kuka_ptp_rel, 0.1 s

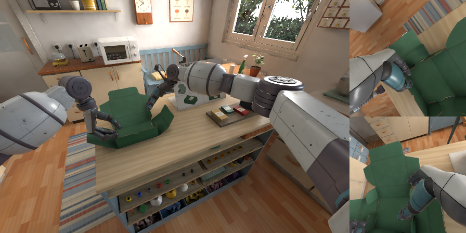R joints 107 36 -87 67 107 -58 51, 896 -105 100, -35 68 -64, 85 -5 -52, 105, tips 21 -5 153, 30 121 155, 6 121 155. L joints 90 35 -59 92 80 -101 148, 758 80 93, 1 -73 -69, 15 -68 72, 14, tips 21 -40 153, 30 -76 155, 6 -74 154. Torso joints 459. Base. Head -19 38. Camera 207 -28 550, 75 -26 -61, -33 -95 0

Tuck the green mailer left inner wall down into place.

R: GRIP(104.6)
L: PTP_REL {A1 0.01, A2 0.01, A3 0.01, A4 0.05, A5 0.00, A6 -0.01, A7 0.03}
L: GRIP(20.8)
L: SET_middle({middle_x -0.9, middle_y -1.2, middle_z -0.2})
